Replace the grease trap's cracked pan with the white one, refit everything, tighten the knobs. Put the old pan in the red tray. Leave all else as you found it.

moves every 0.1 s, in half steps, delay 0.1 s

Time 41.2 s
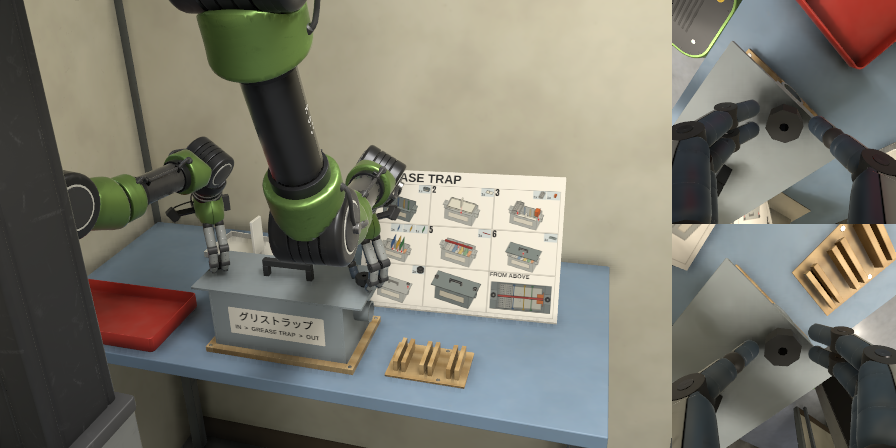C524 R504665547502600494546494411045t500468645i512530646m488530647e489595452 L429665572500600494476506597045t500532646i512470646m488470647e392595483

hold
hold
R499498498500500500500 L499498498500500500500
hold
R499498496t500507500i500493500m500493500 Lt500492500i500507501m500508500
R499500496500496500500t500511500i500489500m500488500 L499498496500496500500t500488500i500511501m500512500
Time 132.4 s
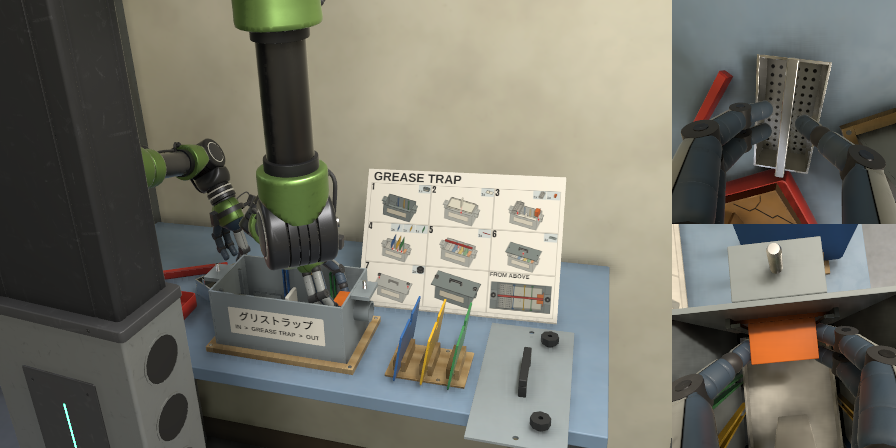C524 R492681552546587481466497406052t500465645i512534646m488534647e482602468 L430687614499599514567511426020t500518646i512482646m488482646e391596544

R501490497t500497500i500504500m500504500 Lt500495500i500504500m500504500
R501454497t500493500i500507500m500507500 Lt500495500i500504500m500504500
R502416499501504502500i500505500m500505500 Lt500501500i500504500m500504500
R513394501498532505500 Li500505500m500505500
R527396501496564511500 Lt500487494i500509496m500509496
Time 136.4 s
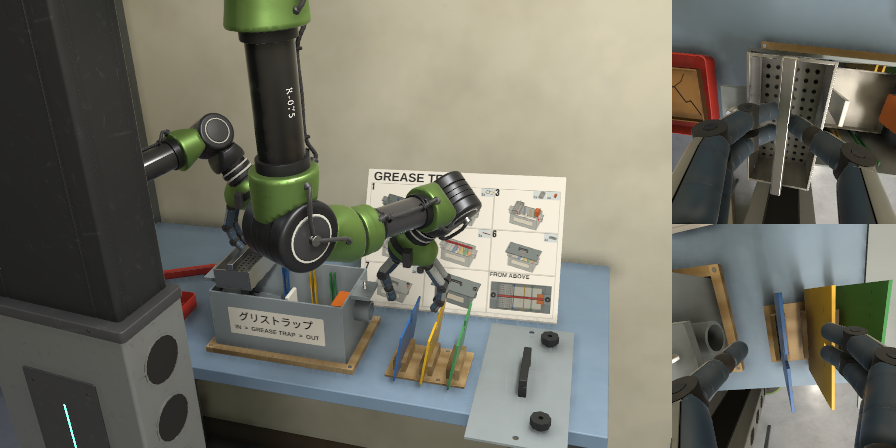C524 R527673539501599514594503467067t500457646i512542646m488542647e480602469 L448656570493599510595510469005t500511644i512488646m488488646e374601509

hold
L499500498502500505500
L499502498504500509500
L499510498
L499518498
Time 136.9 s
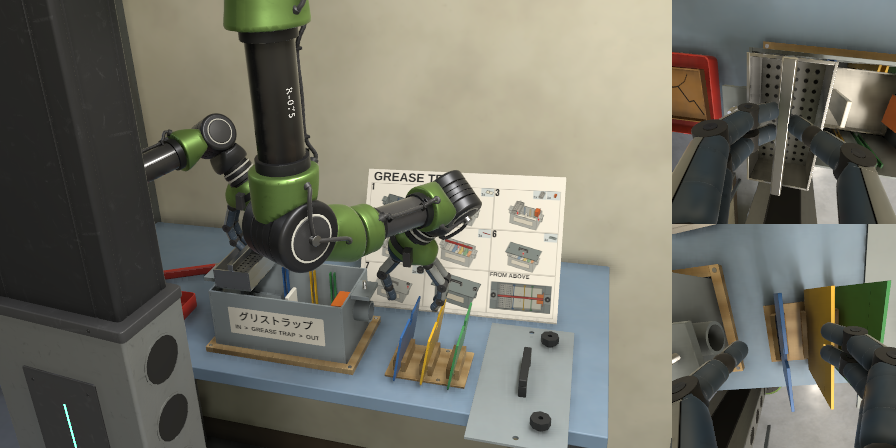C524 R527673539501599514594503467067t500457646i512542646m488542647e480602469 L448657570490599511594513469005t500511644i512488646m488488646e375601509

L499522498
L497520499
L497514499
hold
hold
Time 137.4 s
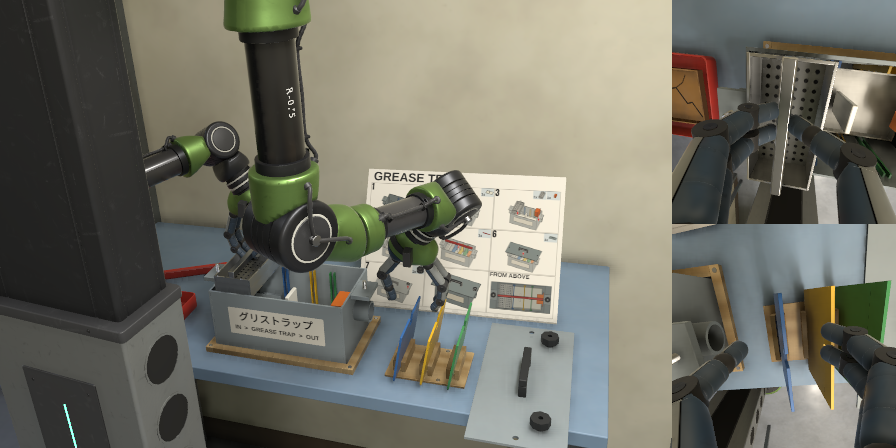C524 R527673539501599514594503467067t500457646i512542646m488542647e480602469 L448661570489599511594514469005t500511644i512488646m488488646e375601510

hold
hold
L499526498
L499554498t500471483m500526485
L499580498
L499586498500500500500
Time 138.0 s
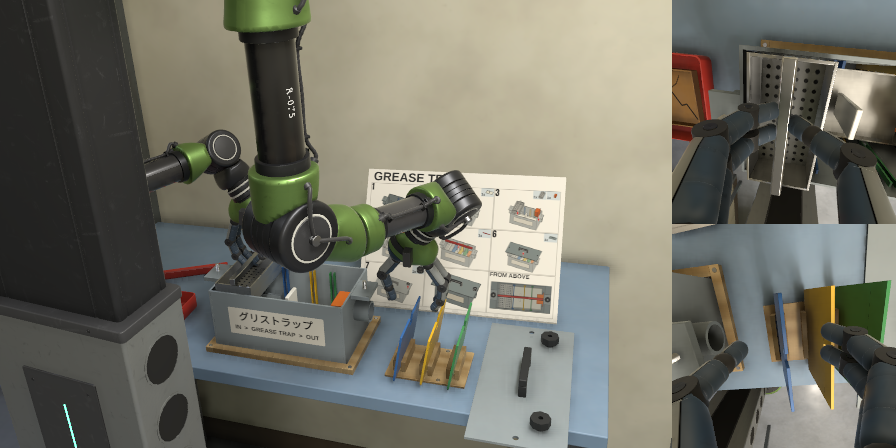C524 R527673539501599514594503467067t500457646i512542646m488542647e480602469 L448666570489599511594514469005t500511644i512488646m488489646e375601510

L499574498
L499554498
L497530499500500500500
L497514497
hold
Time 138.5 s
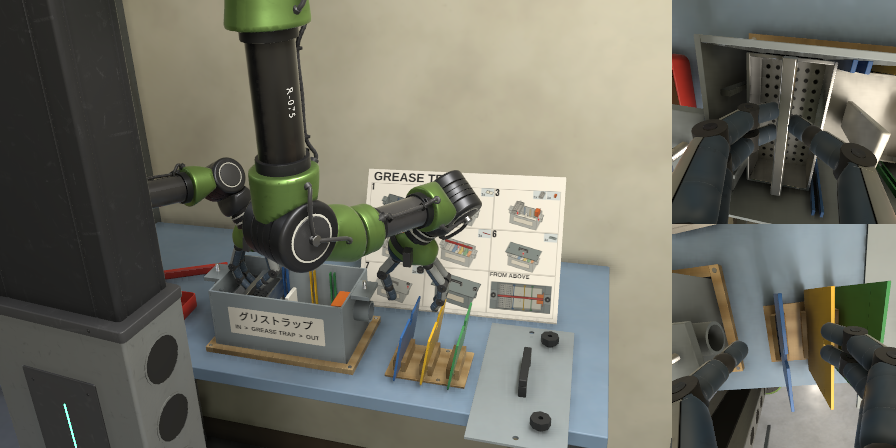C524 R527673539501599514594503467067t500457646i512542646m488542647e480602469 L448679570488599511594514469005t500511644i512488646m488489646e377602511

hold
hold
R497518497t500505500i500495500m500495500 L499498498t500484493i500514494m500514494
R497534499 Lt500501500i500501500m500501500
R497542499t500505500i500495500m500495500 Lt500501500i500499500m500499500
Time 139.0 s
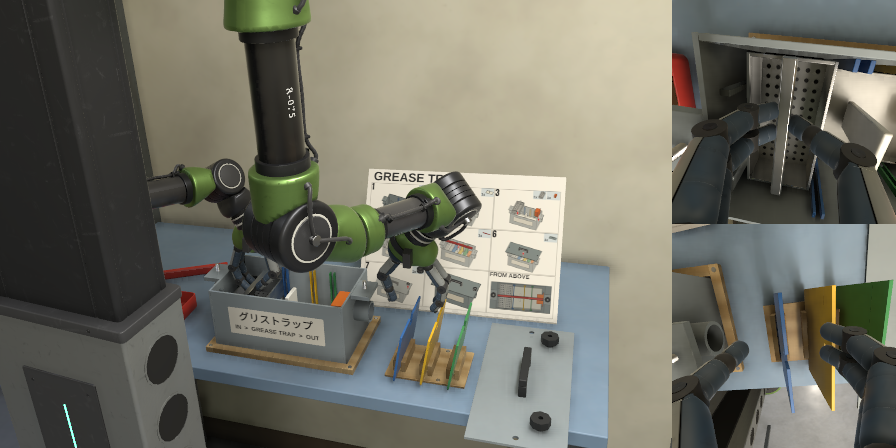C524 R527675539501599514594503467061t500460646i512539646m488539647e480602469 L448679570489599511594514469007t500512645i512488646m488488646e377602511

R497538499t500505500i500495500m500495500 Lt500502500i500498500m500498500
R497526499t500505500i500495500m500495500 L499498498t500503500i500497500m500497500
Rt500505499i500495500m500495500 L499492498t500505500i500495500m500495500
Rt500506499i500495500m500496500 L500460500t500506500m500495500
Rt500505500i500495500m500496500 L494426507
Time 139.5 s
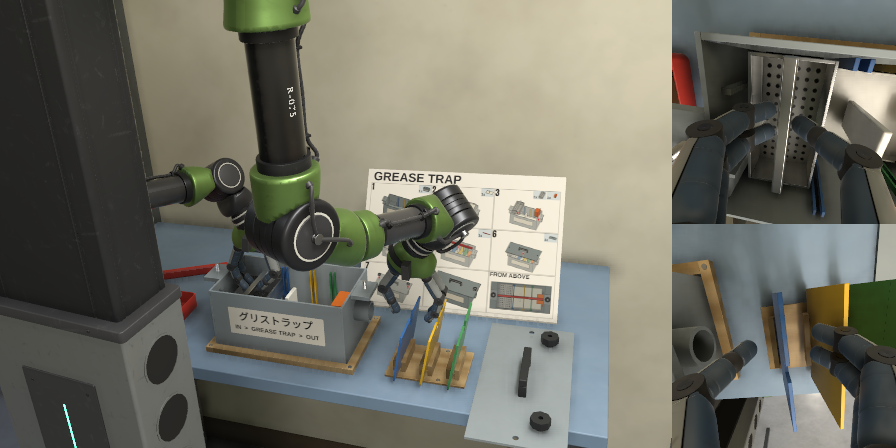C524 R527680539502599513594502467046t500468645i512532646m488529646e481602470 L448678570489599511594514469018t500518645i512483646m488483646e377601511

Rt500504500i500495500m500496500 L470408537i500498500
Rt500504500i500496500m500496500 L440412572t500501501
Rt500505500i500496500m500496500 L414436603
Ri500496500m500496500 L400462620
Rt500505500i500496500m500496500 L392488628501504502500
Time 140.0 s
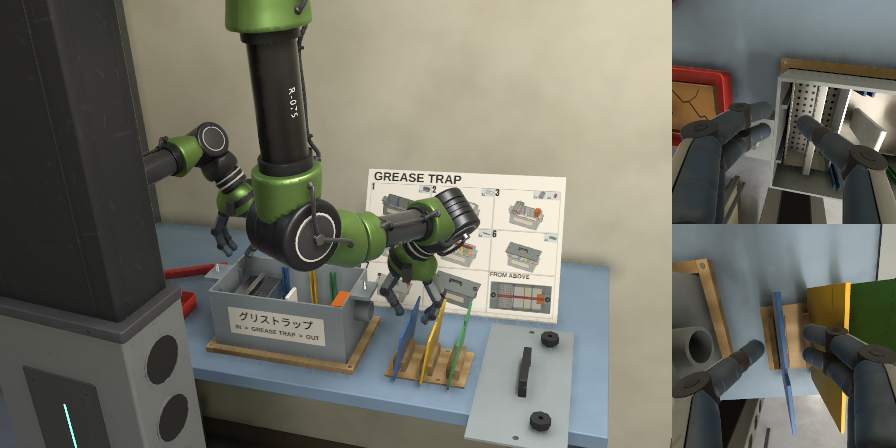C524 R527680539502599514594503467032t500474645i512525646m488523646e481602470 L437662585489599511594513469023t500520646i512481646m488481646e379602512

Rt500505500i500496500m500496500 L390502629502514505500
Rt500505500i500496500m500496500 L394512618506548515500
Rt500505500i500496500m500496500 L403514608511584521500
Rt500505500i500496500m500496500 L425514598515614524500
Rt500505500i500496500m500496500 L450512590515626520500
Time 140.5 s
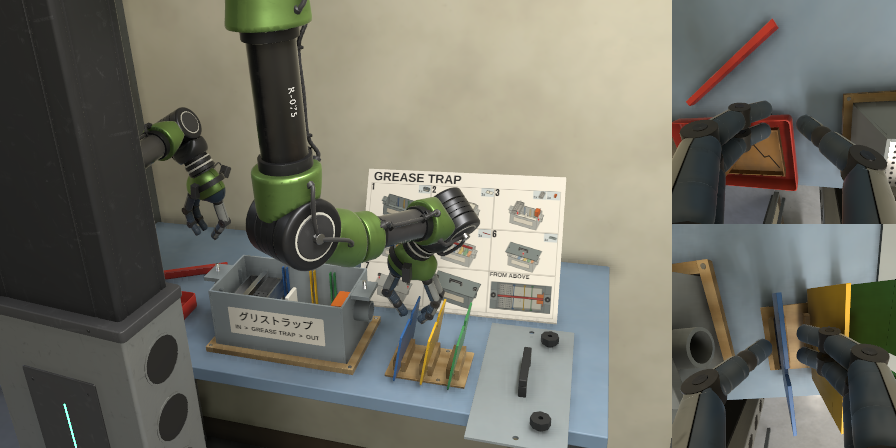C524 R527680539501599514594503467020t500482645i512519646m488518646e481602470 L416664609487597521575524438023t500520646i512481646m488481646e384601526

Rt500505500i500496500m500496500 L477510578512632512500
Rt500505500i500496500m500496500 L498508564506634508500
Rt500505500i500496500m500496500 L510508548502634505500
Rt500505500i500496500m500496500 L518508536500634504500
Rt500505500i500496500m500496500 L519508522500632504500
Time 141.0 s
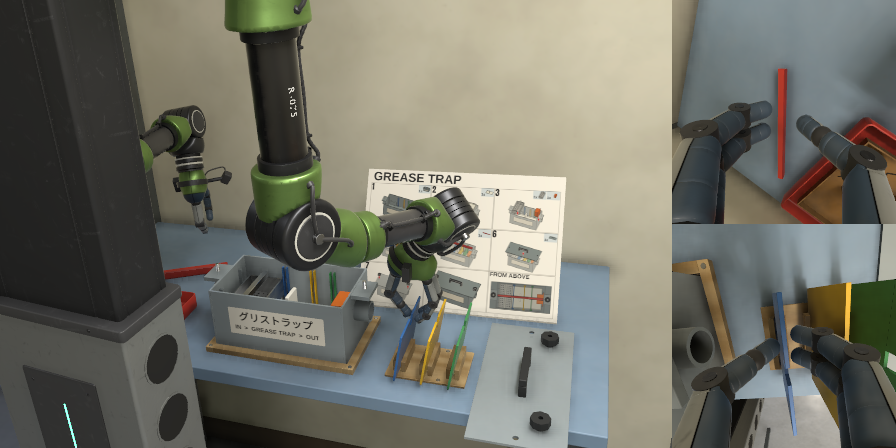C524 R527680539501599514594503467006t500489645i512513646m488512646e481602470 L415666623507595531493531405023t500520646i512481646m488481646e388598540

Rt500505500i500496500m500496500 L517508510498632505500
Rt500499500i500496500m500496500 L511508500498634505500
Rt500499500i500496500m500501500 L503508492496634506500
Ri500495500m500501500 L493508488497634508500
R499496498i500498500 L480508485498632512500
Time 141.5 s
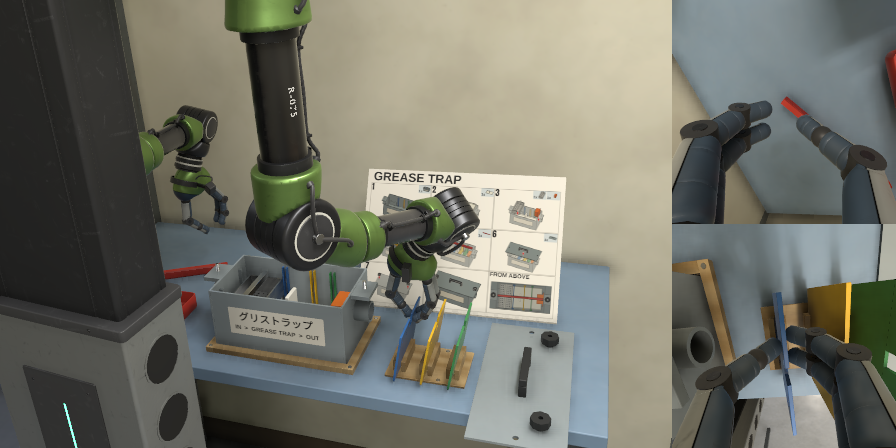C524 R527680539501599514594503467003t500490646i512509647m488510646e481602470 L417668624526596512418529451023t500520646i512481646m488481646e390596545

R499476498t500513494i500492496m500490496 L465506489500632515500
R499450498t500526485i500482490m500480490 L452506495501632517500
R497412499t500533477i500475485m500474486 L443506505504632518500
R494382501499500498500t500531479 L439506516508632518500
R481366506t500529480 L440506528511632515500
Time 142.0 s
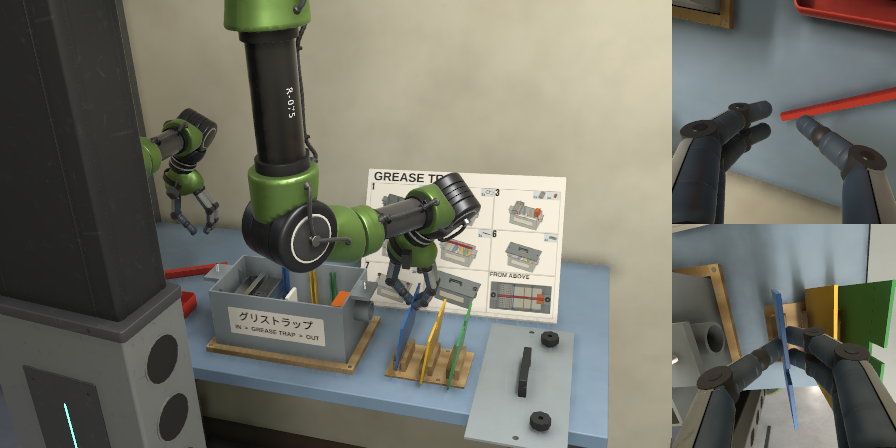C524 R527669539502599514594503467000t500493644i512507646m488508646e479602468 L408670624517598491410519539023t500520646i512481646m488481646e389598540

R464364513498500496500 L442508538514632511500
R437376525498500495500 L446510547514632507500
R411390537497500493500 L453510551513624505500
R390410548496500491500 L467506539510588502500
R373430553494500492500 L482502523507548501500
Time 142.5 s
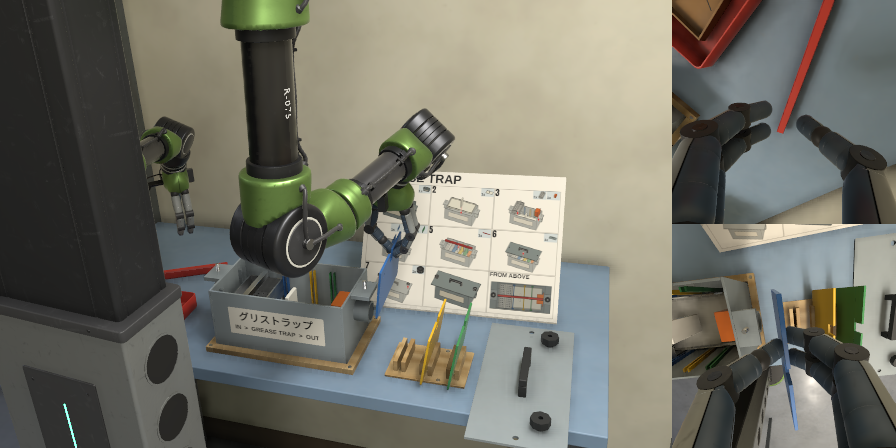C524 R514644545507599512594498467000t500493644i512507646m488508646e476601463 L398672632502599490473510596023t500520646i512481646m488481646e385599538

R362452558496500491500
R353472562497498493500
R347490565497498493500
R343502566497500493500
R342512567497500493500
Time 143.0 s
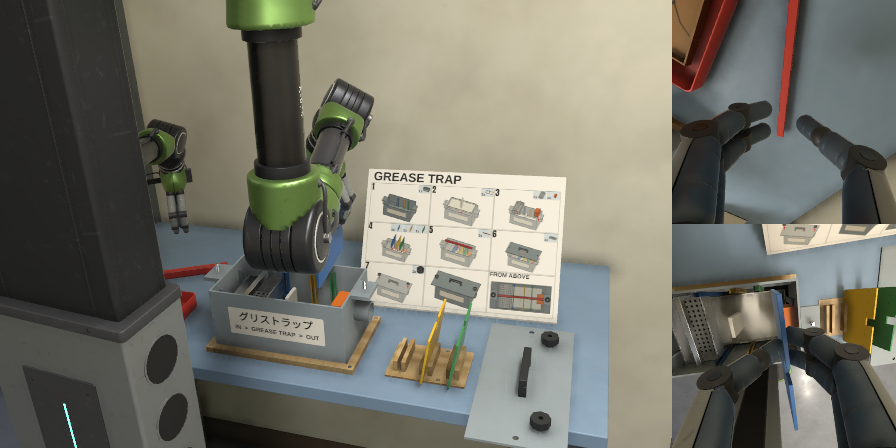C524 R488638556513599508594490467000t500493644i512507646m488508646e480601463 L397672633501600491480509598023t500520646i512481646m488481646e385599537

R345520565499500494500
R369536555500500496500
R402548541498500496500
R444542522
R474524509
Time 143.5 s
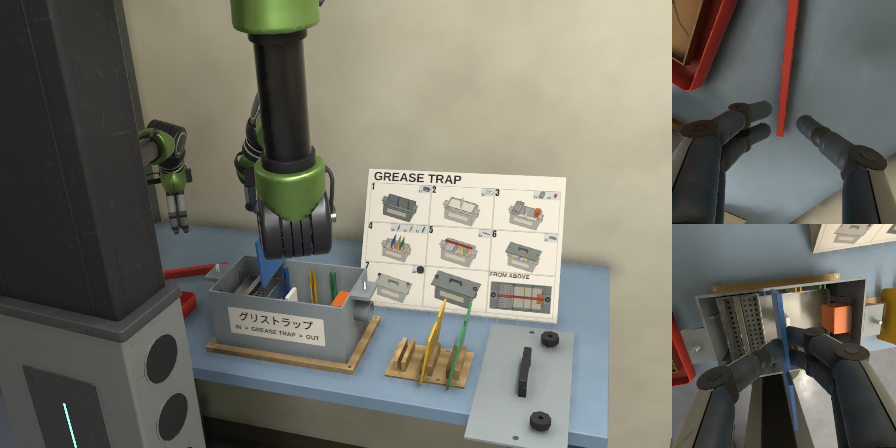C524 R460645569519598506593484467000t500493644i512507646m488508646e481602475 L397672634501600491480509598023t500520646i512481646m488481646e385599537

hold
Rt500528482m500475486
hold
hold
hold
hold
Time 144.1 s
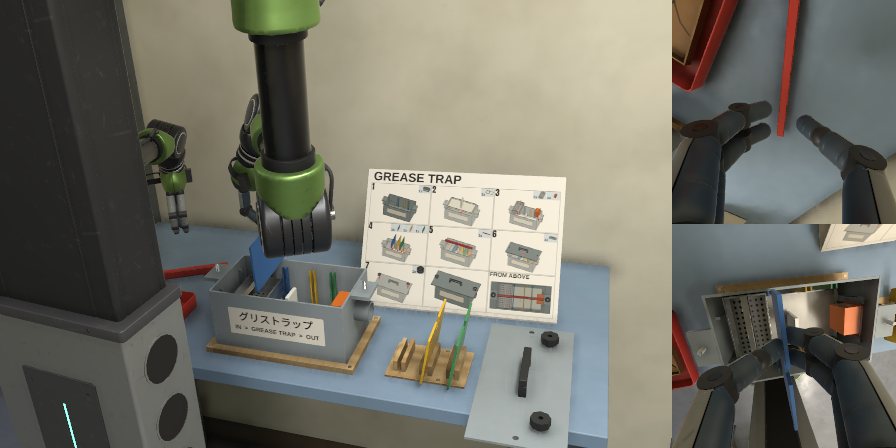C524 R459646569518598506593485467000t500493644i512507646m488508645e481602476 L397672634501600491480509598023t500520646i512481646m488481646e385599537

R502500499 L501498497
hold
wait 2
R502502499497502503500 Lt500504500i500496500m500496500
R500506500493504505500i500475485m500474485 Lt500505500i500495500m500495500
R500516500
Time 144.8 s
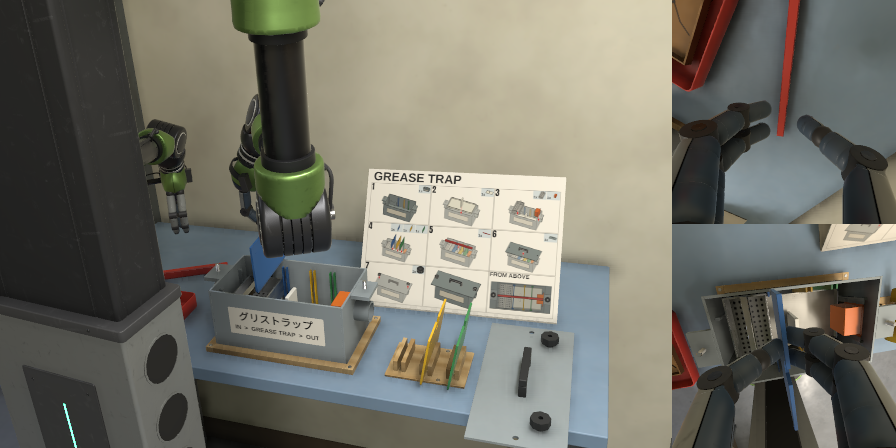C524 R459647569517598505593486467000t500493644i512507646m488508645e481601476 L397672633501600491480509598028t500523646i512478646m488478647e385599537

R499526498
R501534497
R501534497 L501498497
R501524497
hold
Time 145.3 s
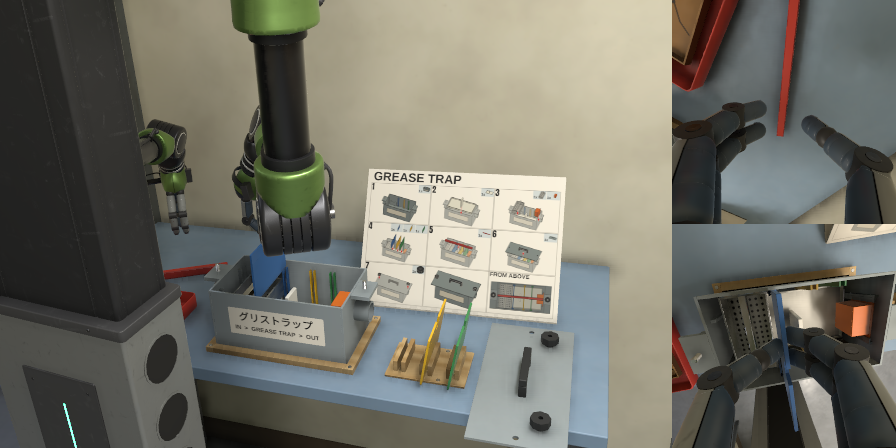C524 R459653569516599503593486466000t500493644i512507646m488508645e481601477 L397672633501600491480509598032t500525646i512476646m488476647e385599537

hold
hold
hold
R501532497
R501564497
R501592497
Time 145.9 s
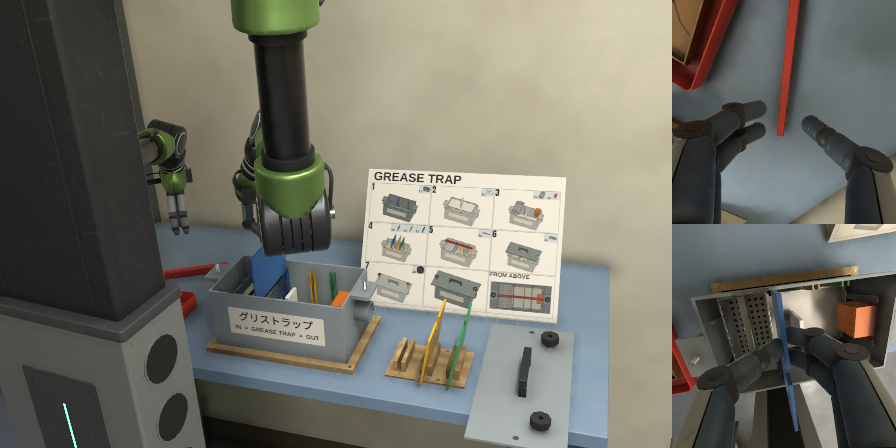C524 R459656569516599503593486466000t500493644i512507646m488508645e481601476 L397672633501600491480509598032t500525646i512476646m488476647e385599537

R501598497
R501586497500500500500
R501566497
R499538498
hold
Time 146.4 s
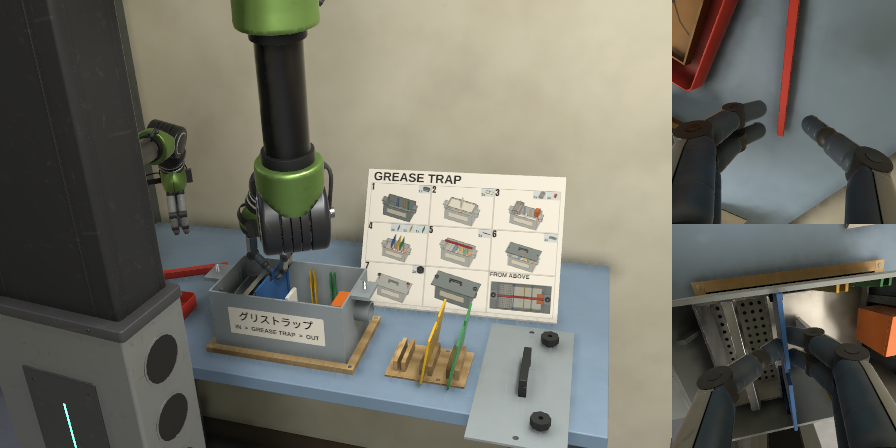C524 R459673569516599502593485466000t500493644i512507646m488508645e480601478 L397672634501600491480509598032t500525646i512476646m488476647e385599537

hold
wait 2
Rt500515493i500486494m500486494
R501498497t500499500i500499500m500499500
Rt500499500i500501500m500501500
Rt500498500i500503500m500503500
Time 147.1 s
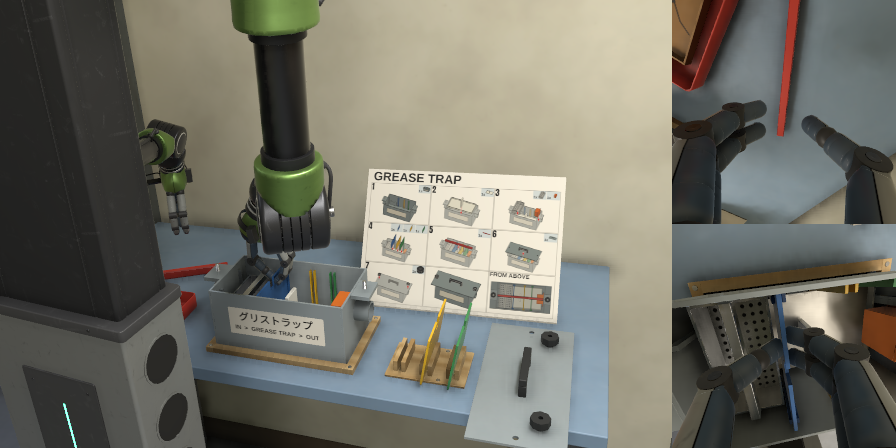C524 R459674570516599503593486466000t500492645i512508646m488508646e480601478 L397672633501600491480509598032t500525646i512476646m488476647e385599537

Rt500498499i500504499m500504499
R501492497t500492500i500509500m500508500
R508464494t500490500m500508500
R521432489t500492501m500506501
R558420473503500503500
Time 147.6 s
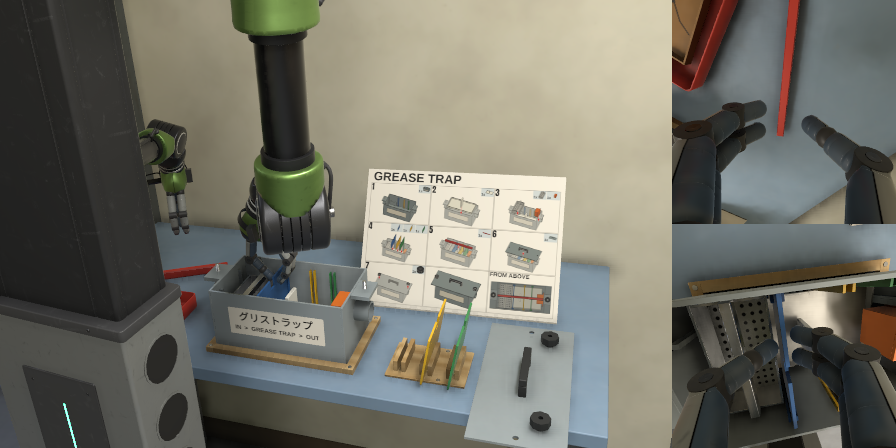C524 R460672569516599503593486466017t500483644i512517646m488517646e481601477 L397672634501600491480509598032t500525646i512476646m488476647e385599537

R598426455504500505500 L501498497
R631444441505500507500i500501500
R646460434505500507500
R653474431505498507500
R655486430505498507500m500501500
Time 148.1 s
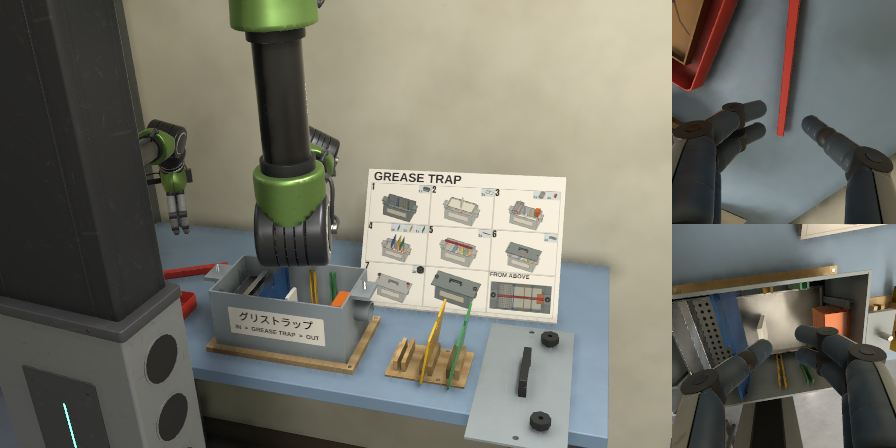C524 R482659560512599506594491466021t500480645i512519646m488518646e480601464 L397672633501600491480509598032t500525646i512476646m488476647e385599537

R655496430506500508500
R655506430506500508500
R656516432507500506500
R654524433507500506500
R651536432505500507500
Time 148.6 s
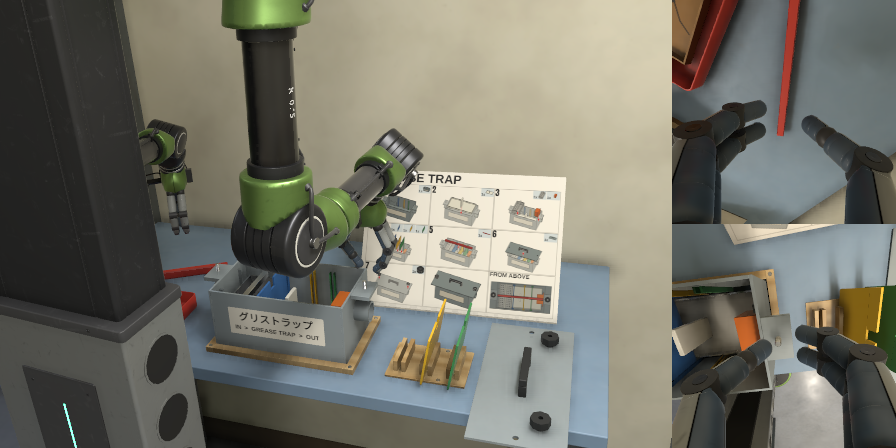C524 R510659548506599510594498466022t500480645i512519646m488519646e477601463 L397672633502600491480509598032t500525646i512476646m488476647e385599537

R642550436504500505500
R615564448503498503500
R582570462
R545552478500500500500
R519528489500500500500
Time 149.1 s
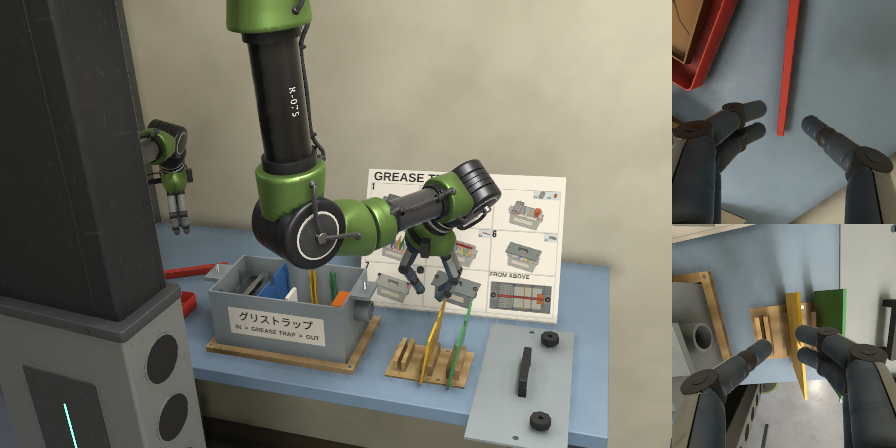C524 R537671536501599514594504467022t500480645i512519646m488519646e484602472 L398672633501600491480509598032t500525646i512476646m488476647e385599537

hold
R500502496
hold
hold
R500518500t500504500i500496500m500496500
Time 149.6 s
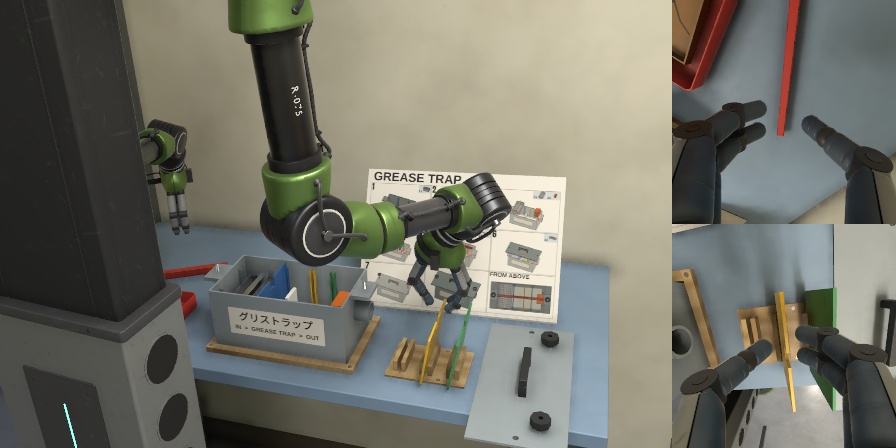C524 R539673535501599514594504467022t500480645i512519646m488519646e485602473 L397672633501600491480509598032t500525646i512476646m488476647e385599537

R500534500497500499500
R500544500t500504500i500496500m500496500
R499540498t500504500i500496500m500495500
R499526498t500504500i500496500
Rt500504500i500496500m500495500
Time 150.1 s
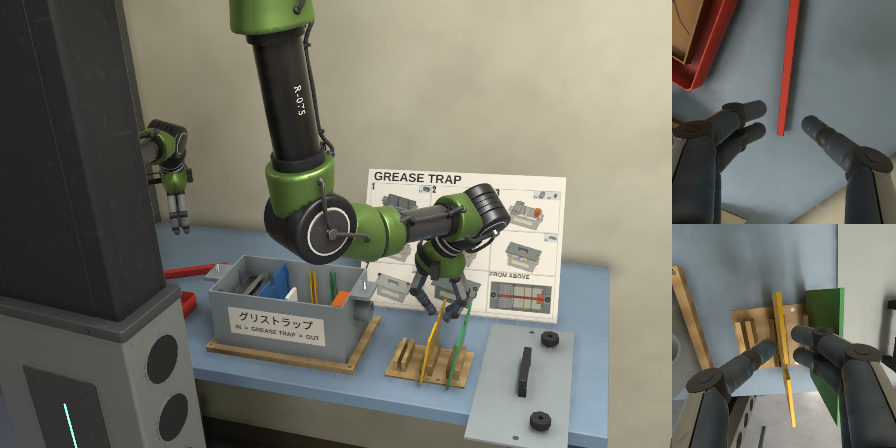C524 R539679535502599513594503467013t500485645i512514646m488515646e487601474 L397672633501600491480509598032t500525646i512476646m488476647e385599537

Rt500504500i500496500m500495500
Rt500504500i500496500m500495500
Rt500504500i500496500m500495500
Rt500499500i500495500m500495500
Ri500495500m500500499
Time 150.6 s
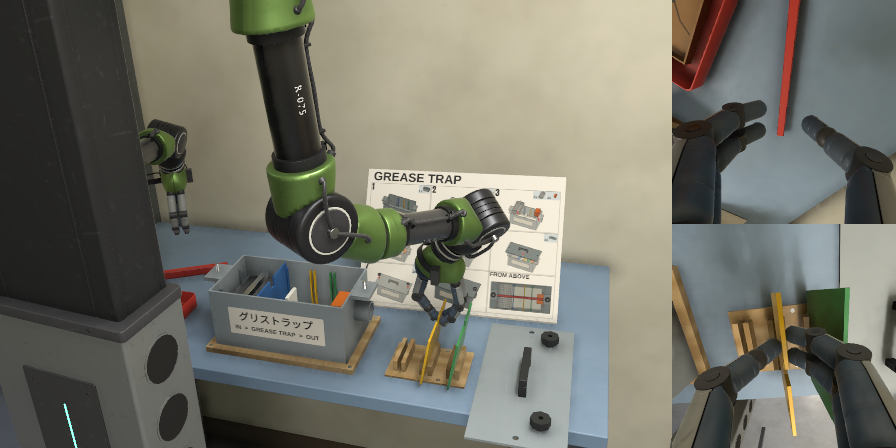C524 R539680535502599513594503467002t500490646i512509647m488508647e487601474 L397672633501600491480509598032t500525646i512476646m488476647e385599537

R499496498t500508497i500496498m500495498
R499480498t500522489i500488493m500486493
R499458498t500532480i500479487m500477487
R497424499t500532479i500476486m500474485
R492396501t500530480
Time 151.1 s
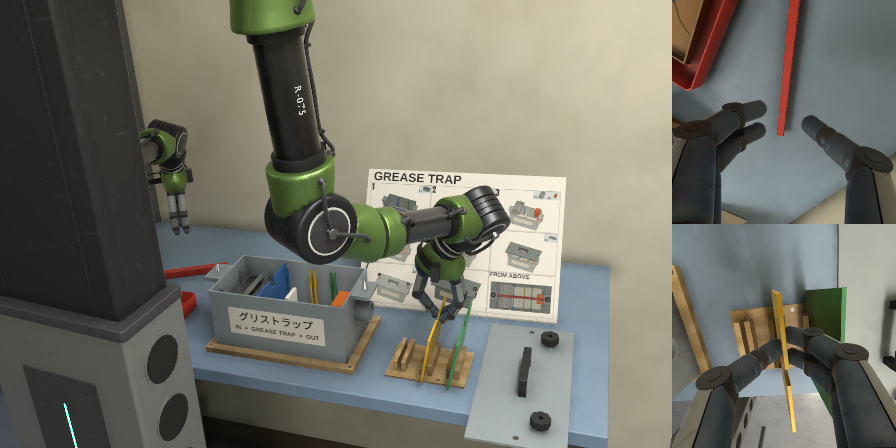C524 R539678535502599513594503467000t500492644i512507646m488507646e486602474 L398672633501600491480509598032t500525646i512476646m488476647e385599537

R474378511499500498500m500473484
R452374519498500496500
R424386531498498495500
R402400541498498495500
R387418547497498493500
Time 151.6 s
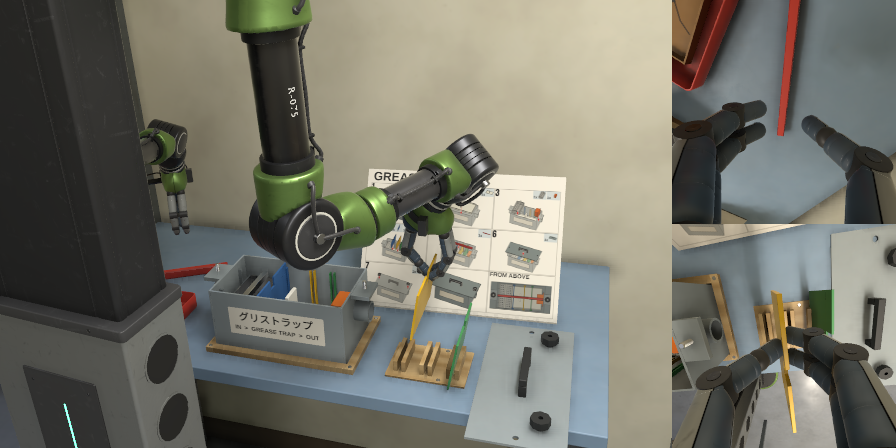C524 R531653539504599512594500467000t500492644i512507646m488507646e480602469 L397672633501600491480509598032t500525646i512476646m488476647e385599537

R378430551497498493500
R372444556497500493500
R364458557497500493500
R359472562497500493500
R355484563497500493500
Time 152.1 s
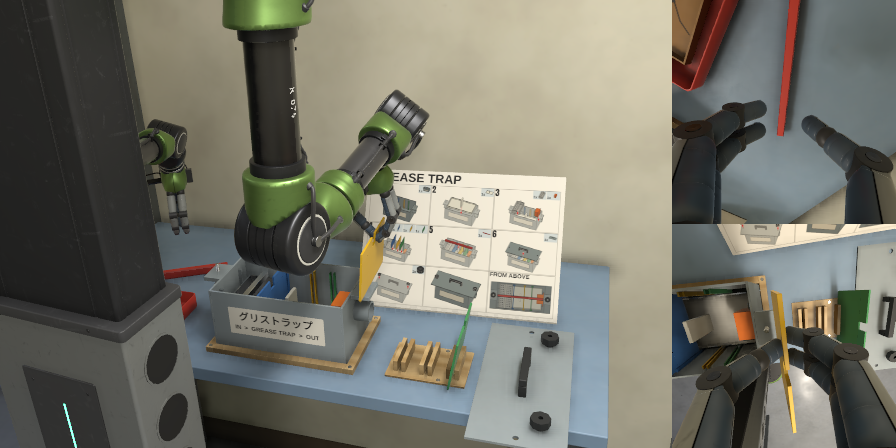C524 R508641549510599509594493468000t500493644i512507646m488507646e478601464 L397672633501600491480509598032t500525646i512476646m488476647e385599537

R353498564498502490500
R357510562498502490500
R382532549
R415546535500500496500
R453542518
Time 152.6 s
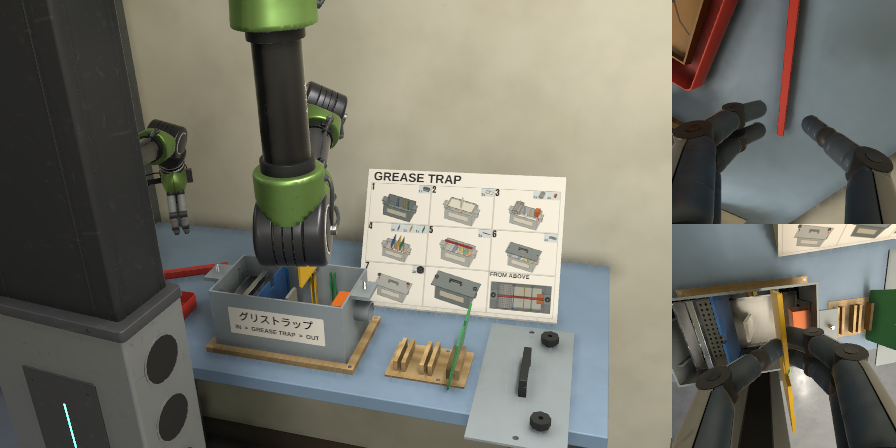C524 R478642563518598506593485467000t500493644i512507646m488507646e482602469 L397672634501600491480509598032t500525646i512476646m488476647e385599537

R479526507
hold
hold
hold
Rt500529482i500475486
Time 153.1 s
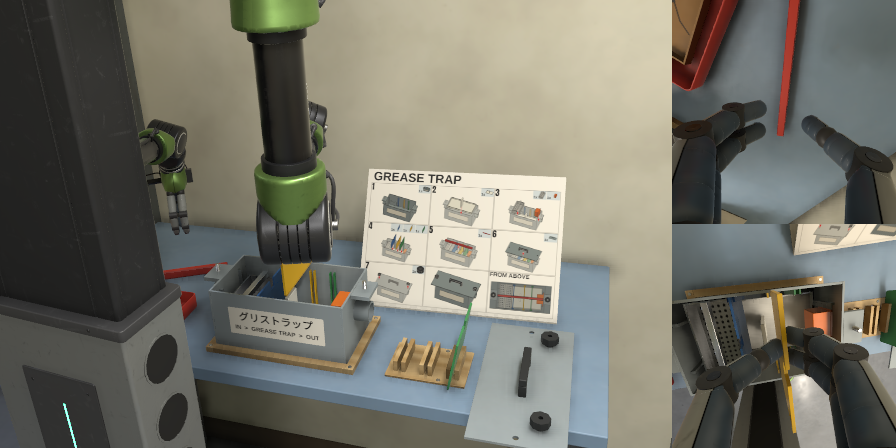C524 R474647564518598507593485467000t500493644i512507646m488507646e482602469 L397672633501600491480509598032t500525646i512476646m488476647e385599537

R499500498498500501500
R499502498495500504500
R499508498
R501520497
R501530497498500501500
R501536497
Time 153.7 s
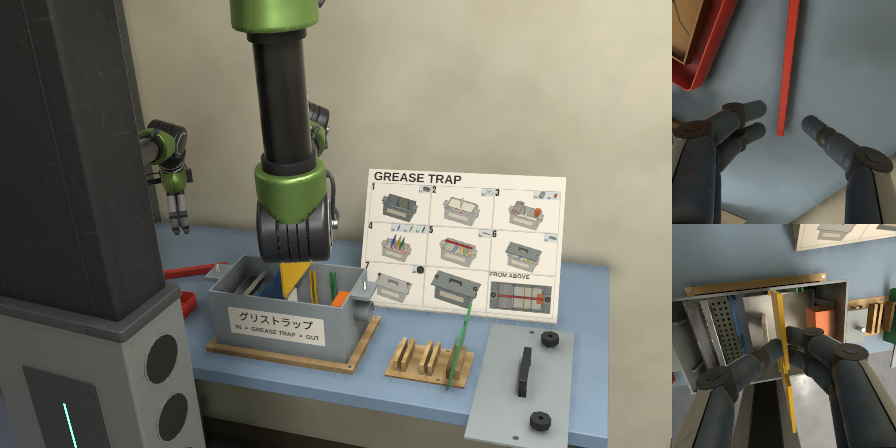C524 R474649565517599504593486467000t500492644i512507646m488507646e482602470 L397672634501600491480509598032t500525646i512476646m488476647e385599537

R501530497
R499518498
hold
hold
hold
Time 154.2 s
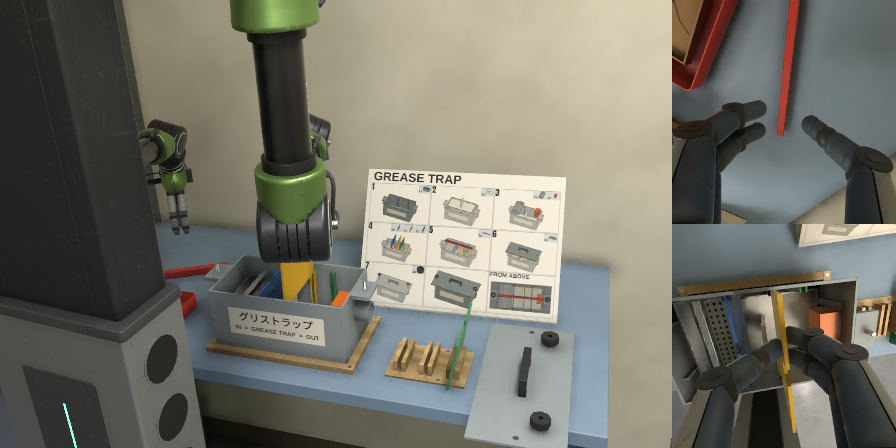C524 R474654564517599504593485468000t500492644i512507646m488507646e482602470 L397672633501600491480509598032t500525646i512476646m488476647e385599537

R501530497
R501562497
R501592497
R501598497
R501586497
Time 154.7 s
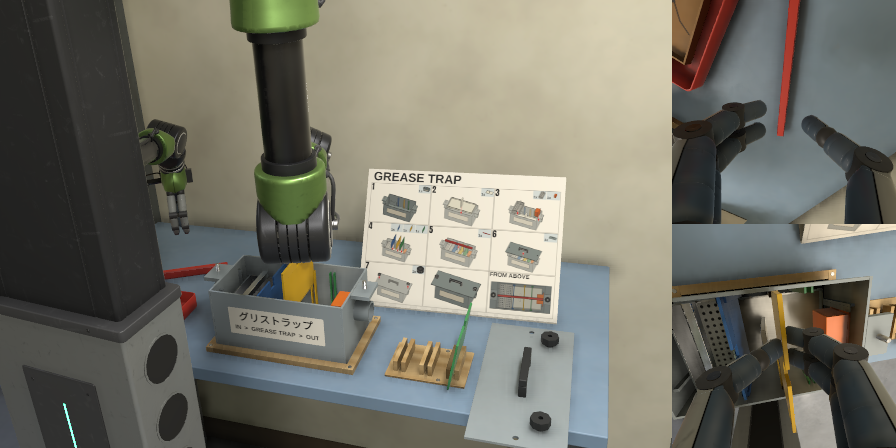C524 R474664564517599504593485468000t500492644i512507646m488507646e482602471 L397672633501600491480509598032t500525646i512476646m488476647e385599537

R500566496
R498538496
Rt500528482i500475485m500472483
R499504498
hold
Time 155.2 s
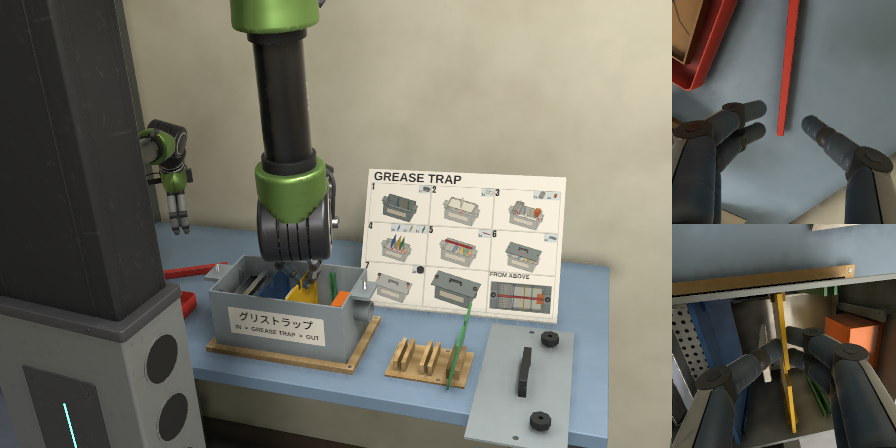C524 R474675564517599504593485468000t500492644i512507646m488507646e482602471 L397672634501600491480509598032t500525646i512476646m488476647e385599537

hold
Rt500522488i500481490m500479488 L486522493
R501498497t500508497i500493497m500492497 L468546488
Rt500499500i500501500m500501500 L452576480
R501498497t500498500i500502500m500502500 L445590478
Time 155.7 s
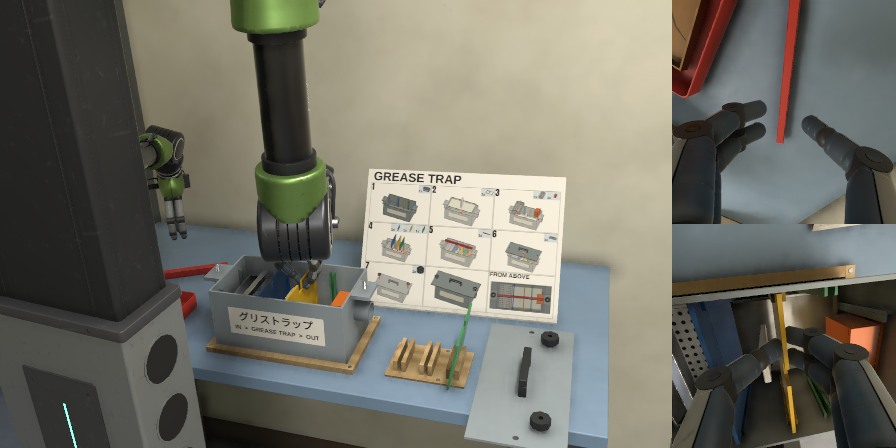C524 R474675564517599504593486468000t500491645i512508646m488508647e482602471 L393679632501600491480509598032t500525646i512476646m488476647e384599537

R499498498t500497500i500503500m500503500 L452590480502502499500
R501492497t500497500i500504500m500504500 L463578486
R507464495t500490500i500509500m500510500 L478552490
R519434489t500492500
R557420475503500503500
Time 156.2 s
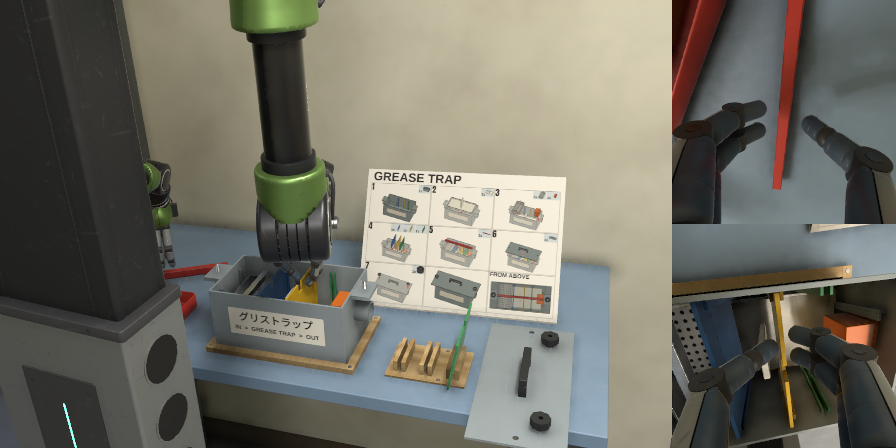C524 R474672564517599504594486468013t500484645i512514646m488515646e482602471 L386693630502600492481509598032t500525646i512476646m488476647e383599539

R595426457504500505500
R626442443505500507500m500501500
R640458437503500507500t500499501
R648474433503500507500
R650486434505500507500
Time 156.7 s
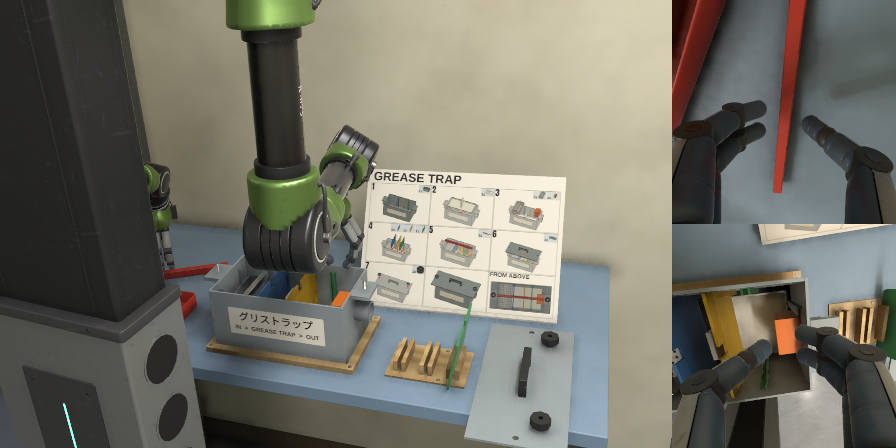C524 R499658554512599507594491467022t500480645i512518646m488519647e479601463 L386693629502600492481508598032t500525646i512476646m488476647e382599539

R651496432506500508500
R651506432506502508500i500501500
R651514432506502508500
R652524434505500507500
R648536433502500505500
